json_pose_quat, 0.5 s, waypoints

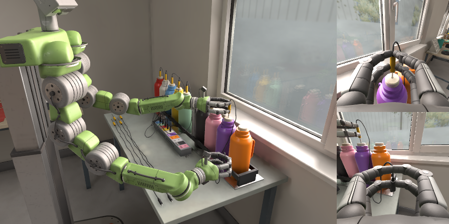R 654 -325 219, 90 43 0, 43 -90 0, 0, tips 18 -5 129, 18 4 129, -18 10 129, -18 -10 129. L 776 -71 337, 82 -57 1, -57 -82 -1, 0, tips 19 7 146, 18 -8 146, -18 -12 146, -18 12 146. Base. Camera 233 -1089 791, 22 89 -39, 97 -24 -1
{"right": {"position": [0.654, -0.325, 0.219], "rotation": [0.156, -0.690, -0.157, -0.689], "gripper": 0.000, "thumb": [0.018, -0.005, 0.129], "index": [0.018, 0.004, 0.129], "middle": [-0.018, 0.010, 0.129], "ring": [-0.018, -0.010, 0.129]}, "left": {"position": [0.776, -0.071, 0.337], "rotation": [0.207, 0.671, -0.212, 0.679], "gripper": 0.000, "thumb": [0.019, 0.007, 0.146], "index": [0.018, -0.008, 0.146], "middle": [-0.018, -0.012, 0.146], "ring": [-0.018, 0.012, 0.146]}, "base": [0.000, 0.000, 0.000]}

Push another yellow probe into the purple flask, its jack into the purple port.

{"right": {"position": [0.655, -0.325, 0.219], "thumb": [0.018, 0.014, 0.113], "index": [0.018, -0.024, 0.103], "middle": [-0.018, -0.020, 0.105], "ring": [-0.018, 0.019, 0.104]}, "left": {"position": [0.777, -0.071, 0.297], "rotation": [0.207, 0.675, -0.213, 0.675], "thumb": [0.018, -0.008, 0.138], "index": [0.018, 0.014, 0.134], "middle": [-0.018, 0.013, 0.133], "ring": [-0.018, -0.013, 0.134]}}
